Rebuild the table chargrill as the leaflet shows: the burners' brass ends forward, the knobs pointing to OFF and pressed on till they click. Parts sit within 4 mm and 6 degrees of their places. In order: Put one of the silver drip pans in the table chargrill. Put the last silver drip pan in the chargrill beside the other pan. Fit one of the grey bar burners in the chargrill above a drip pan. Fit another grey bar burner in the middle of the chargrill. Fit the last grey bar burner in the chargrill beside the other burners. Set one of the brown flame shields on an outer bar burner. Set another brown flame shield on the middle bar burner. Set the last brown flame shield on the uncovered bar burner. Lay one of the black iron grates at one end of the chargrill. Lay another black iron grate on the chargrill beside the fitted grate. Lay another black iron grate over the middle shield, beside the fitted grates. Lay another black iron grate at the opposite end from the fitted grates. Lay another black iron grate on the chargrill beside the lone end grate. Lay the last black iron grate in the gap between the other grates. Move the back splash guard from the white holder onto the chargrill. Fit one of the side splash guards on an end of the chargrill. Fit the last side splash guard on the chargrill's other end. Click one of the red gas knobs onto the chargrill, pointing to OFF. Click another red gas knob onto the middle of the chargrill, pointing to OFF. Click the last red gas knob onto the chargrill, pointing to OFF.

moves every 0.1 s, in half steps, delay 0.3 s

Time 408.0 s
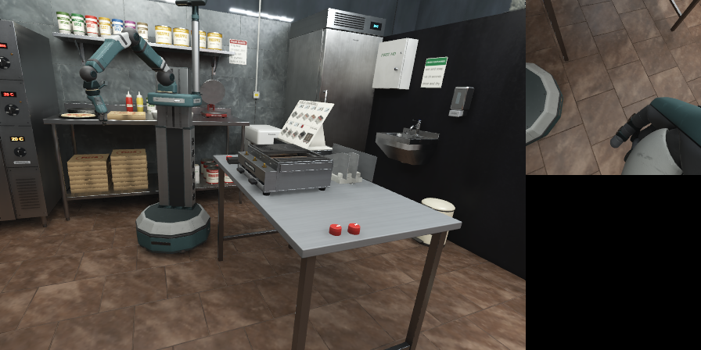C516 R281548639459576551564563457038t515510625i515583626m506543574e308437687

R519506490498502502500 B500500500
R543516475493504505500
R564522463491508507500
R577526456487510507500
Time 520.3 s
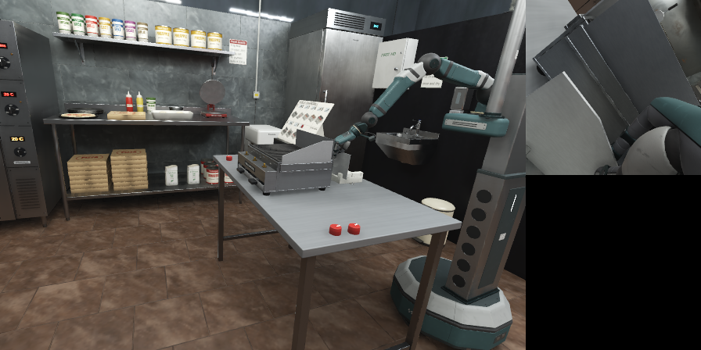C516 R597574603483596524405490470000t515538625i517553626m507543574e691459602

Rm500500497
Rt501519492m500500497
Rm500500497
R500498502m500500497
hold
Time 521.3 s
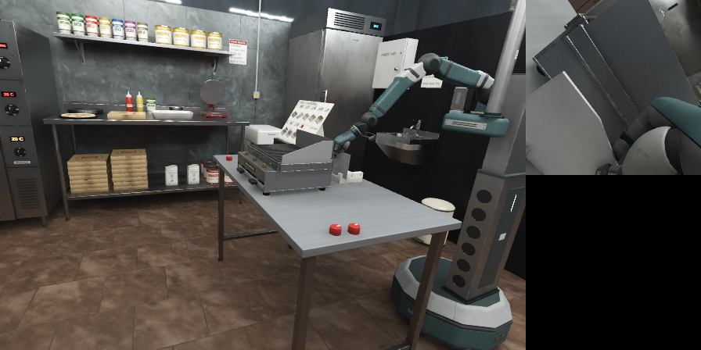C516 R597574603483596524405490470000t515539624i517551625m507544566e691459602

R489404509m500501499
R470400519500502500500
R455404527500504498500
R448406533500504498500
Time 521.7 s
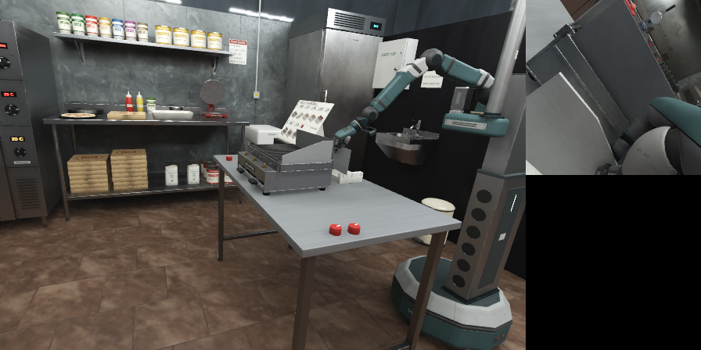C516 R597565604482596524405490470000t515539624i517551625m507544564e693452602

R450406535500504500500
R456402533500506500500
R462398534
R470398535500504502500
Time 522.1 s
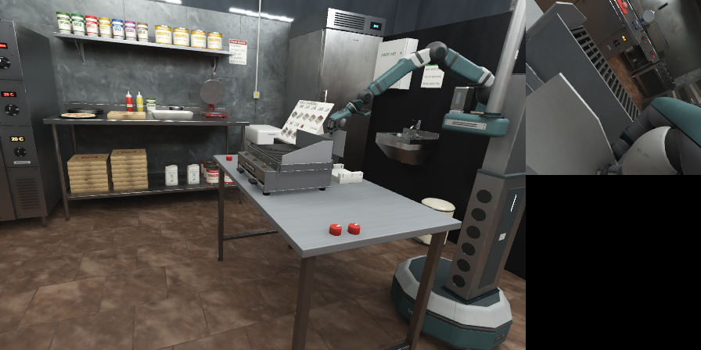C516 R588544609484596524404491472000t515539624i517551625m507545563e696446604

R476396534500504502500
R481402530500504500500
R483412528500504500500
R487434523
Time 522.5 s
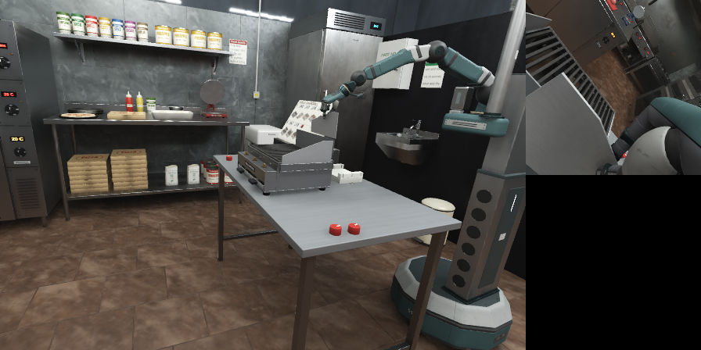C516 R580524616485596525403491476000t514539624i517551625m507545563e698444607

R492454515
R497474508
hold
R502498502500500500500
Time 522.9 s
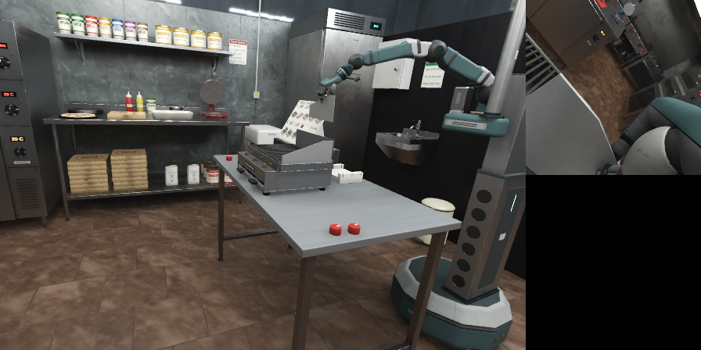C516 R576506621485596525403491479000t514539624i517551625m507545563e698444609

hold
hold
Rt505520492
B501500500
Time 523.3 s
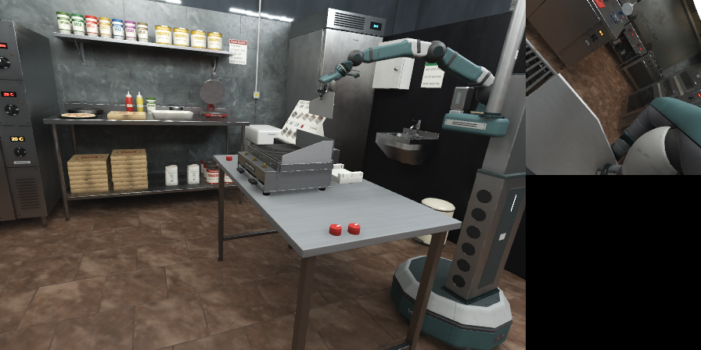C516 R575503622485596526403491479000t514539624i517551625m507545563e698444609

B504500500
B509500500
B515500500
B520500500
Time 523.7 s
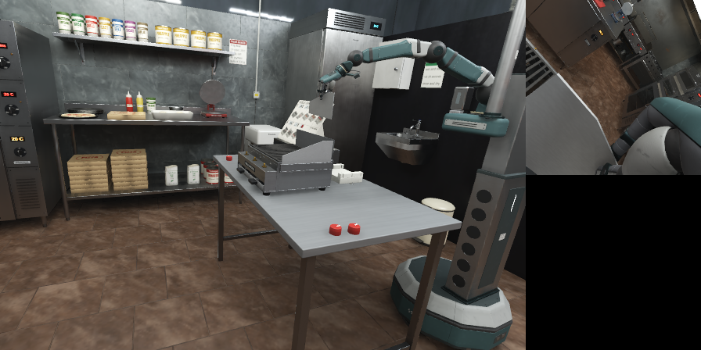C516 R575503623485596526403491479000t515539624i517551625m507545563e698444609

B524500500
B529500500
B534500500
B538500500
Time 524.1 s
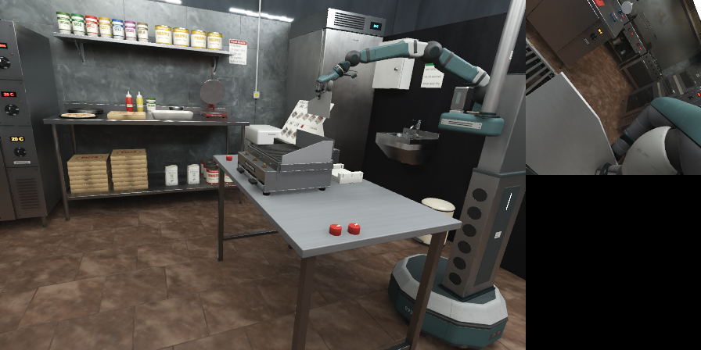C516 R573503628485596526403491479000t515539624i517551625m507545563e695444615

B543500501
B546500501
B550500501
B554500501
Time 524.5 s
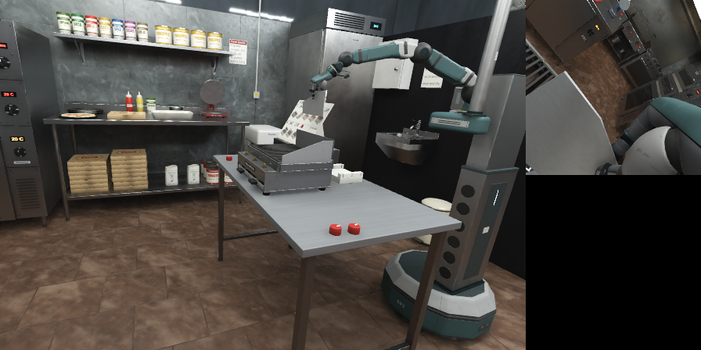C516 R567503640485596526403491478000t515539624i517551625m507545563e689444627

B558500502
B560500502
B563500502
B566500502
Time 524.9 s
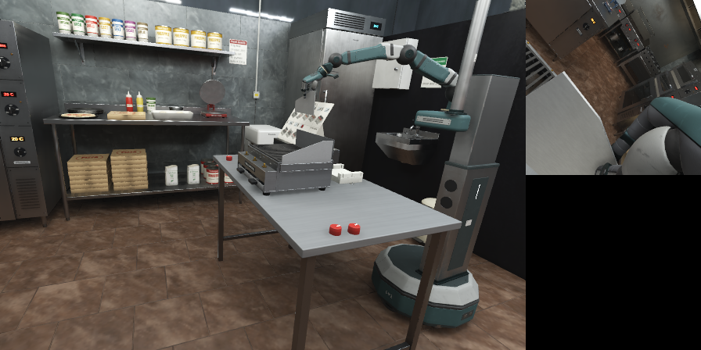C516 R558503659485596526403491478000t515539624i517551625m507545563e680444647

B569500502
B571500502
B572500502
B573500502
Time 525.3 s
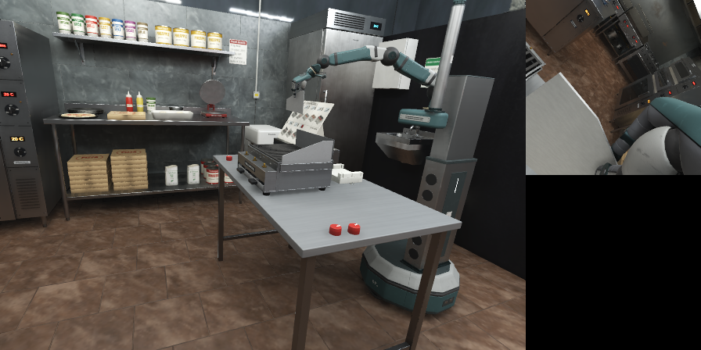C516 R546503683485596526403491478000t515539624i517551625m507545563e669444671

B574500502
B575500502
B575500502
B576500502
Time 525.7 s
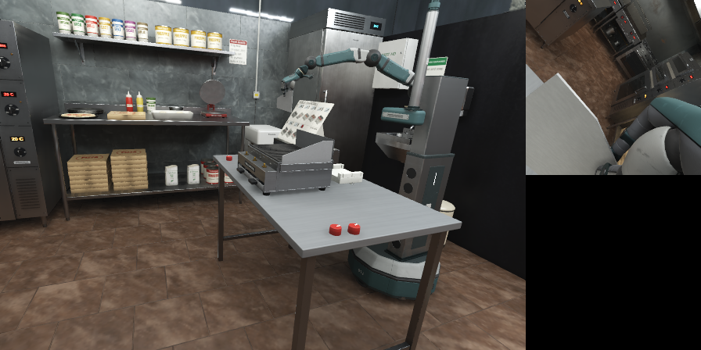C516 R533503710485596525403491477000t515539624i517551625m507545563e655444699

B575500502
B575500502
B573500502
B572500502
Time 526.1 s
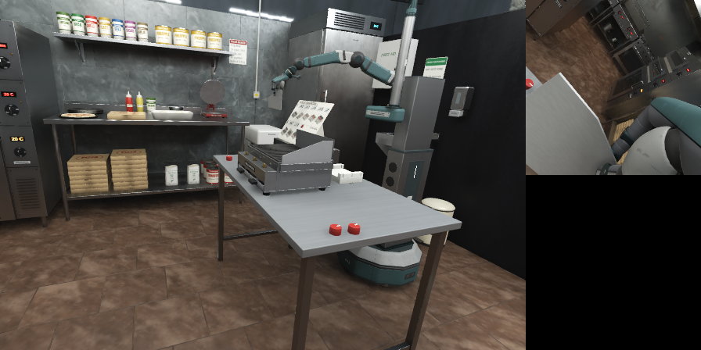C516 R518503738485596525403491477000t515539624i517551625m507545563e641444728

B570500502
B569500502
B566500502
B563500502
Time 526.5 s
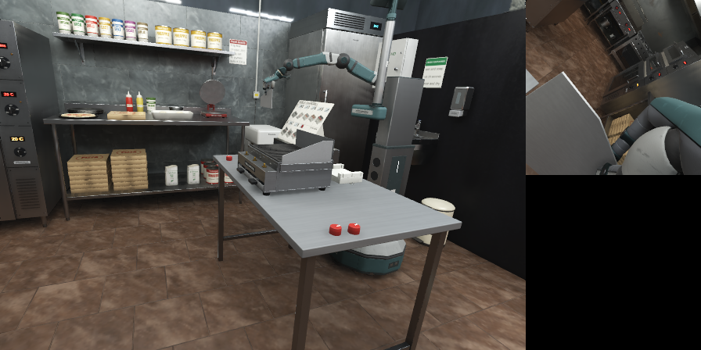C516 R504503766485596525403491476000t515539624i517551625m507545563e627444756

B560500502
B557500501
B554500501
B551500501
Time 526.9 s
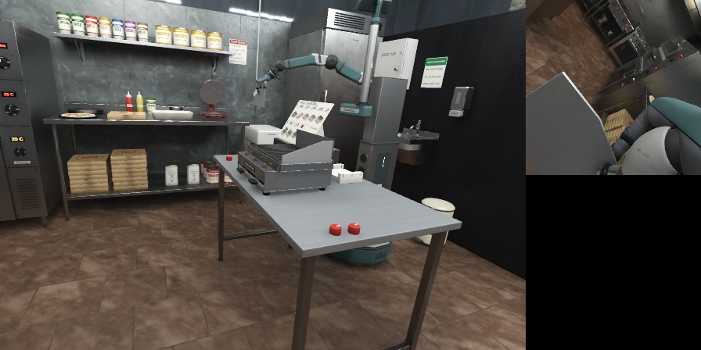C516 R492503791485596525403491476000t515539624i517551625m507545563e615444782

B546500501
B542500501
B538500501
B533500501
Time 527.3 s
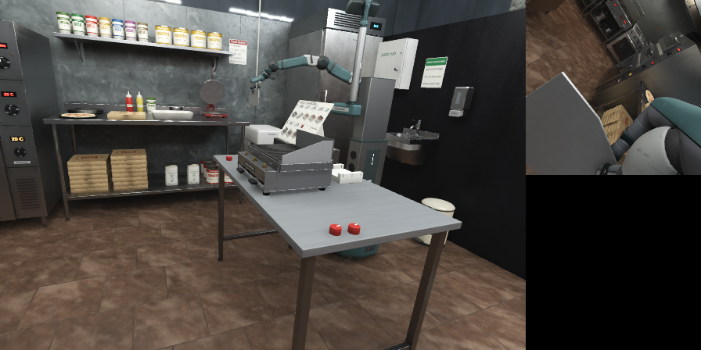C516 R481503811485596525404491475000t515539624i517551625m507545563e604444803

B529500501
B524500501
B519500501
B514500500
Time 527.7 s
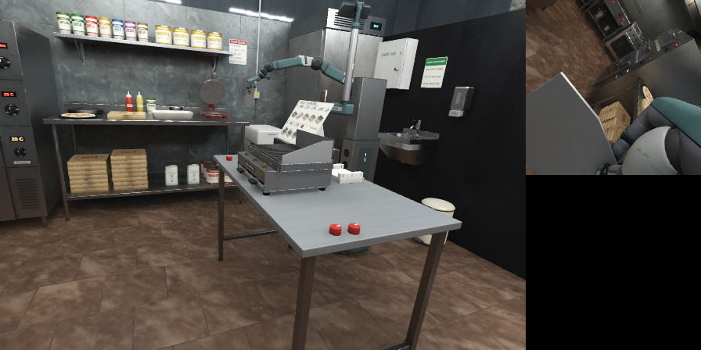C516 R473503826485596525404491475000t515539624i517551625m507545563e597444817

B509500500
hold
hold
hold
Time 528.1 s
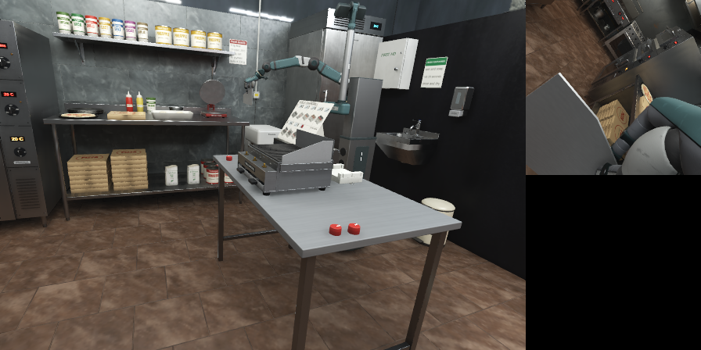C516 R470503833484596525404491475000t515539624i517551625m507545563e593444825

hold
hold
B501500501
B503500504
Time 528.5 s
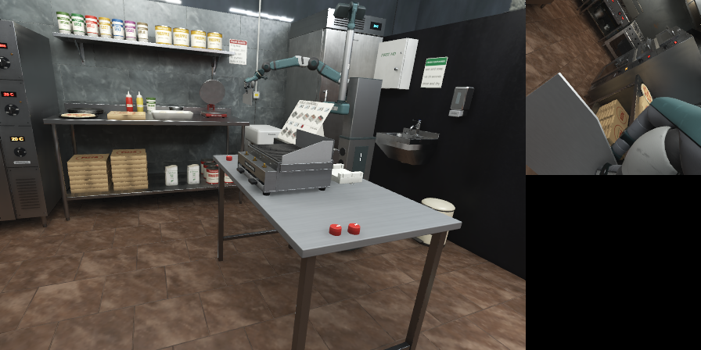C516 R469503833484596525404491475000t515539624i517551625m507545563e592444826

B506500510
B510500517
B514500524
R500496498 B517500529
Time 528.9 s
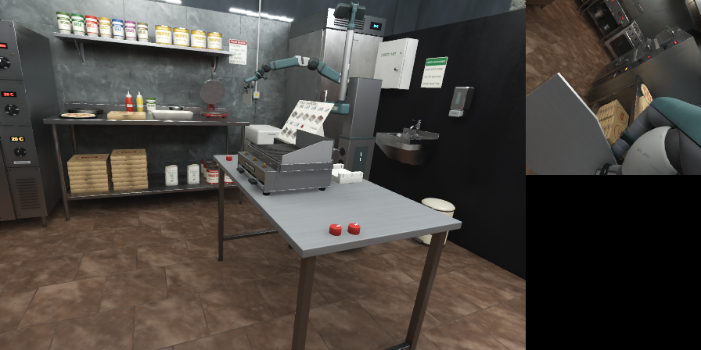C516 R469503833484596525404491474000t515539624i517551625m507545563e592444826

B521501535
R502498498 B524501540
B528501545
B531501549
